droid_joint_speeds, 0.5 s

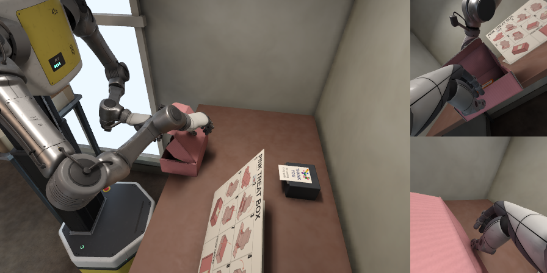R joints 40 40 -74 108 12 -37 73, 575 1 932, 2 37 -93, 86 47 21, 24, tips 15 31 134, 25 71 135, 6 71 135, -12 71 132. L joints 7 28 -82 110 -57 -75 91, 382 20 870, 49 -7 -87, -86 11 -49, 10, tips 17 -38 133, 25 -63 135, 7 -66 135, -11 -66 131. Torso joints 866. Base. Camera 631 -760 1551, -3 76 -65, 100 3 -1

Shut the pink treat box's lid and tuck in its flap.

[0.00, 0.00, 0.00, 0.00, 0.00, 0.00, 0.00, 0.77, 0.000, 0.000, 0.000, 0.000, 0.000, 0.000, 0.000, 0.000, 0.000, 0.000, 0.000, 0.000, 0.05, -0.05, -0.12, -0.76, -0.90, -0.05, 0.93, 1.00, 0.001, -0.016, -0.005, -0.002, 0.009, -0.004, 0.000, 0.005, -0.001, 0.000, 0.000, 0.000, 0.000, 0.000, 0.000, 0.000]
